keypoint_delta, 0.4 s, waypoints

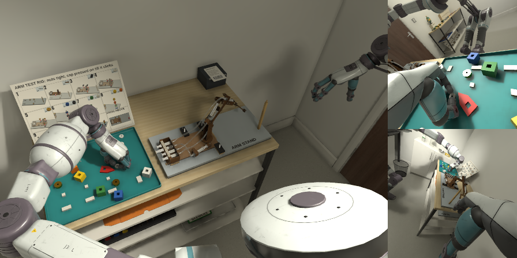R 605 793 903, -1 100 0, -100 -1 -1, 119, tips 21 -14 152, 30 130 154, 6 130 155. L -274 1010 689, 0 100 0, -94 0 34, 4, tips 24 -39 133, 27 -72 135, 9 -54 92. Base. Camera 1015, 3 75 67, 100 -4 0

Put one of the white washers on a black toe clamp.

R500500500t500500500i500500500m500500500 L500496500504501499496501502t500493498i501506498m500500493 B500500500
